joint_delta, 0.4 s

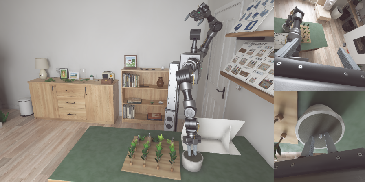R joints 31 91 -103 83 -9 -3 138, 195 -752 898, 16 -19 -97, 77 64 0, 30. L joints 154 -6 -39 77 -57 44 159, 30 -176 1772, -32 -74 -59, -93 13 35, 110. Torso joints 931. Base. Camera 250 -1785 1627, -39 87 -29, 91 41 1

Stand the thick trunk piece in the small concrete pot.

R505516508517486498495501 L501500501501500500501500 B500500500
